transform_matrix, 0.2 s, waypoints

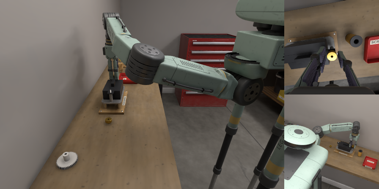R 704 -243 118, 0 0 -100, -15 -99 0, 34. Base. Camera 570 534 406, 0 -89 -46, -100 0 1
matrix: 0.988 -0.153 0.000 0.704 -0.153 -0.988 -0.003 -0.243 0.000 0.003 -1.000 0.118; gripper: 0.034
base: 0.000 0.000 0.000

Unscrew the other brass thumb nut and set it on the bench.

matrix: 0.779 -0.627 -0.001 0.704 -0.627 -0.779 0.001 -0.243 -0.002 0.000 -1.000 0.118
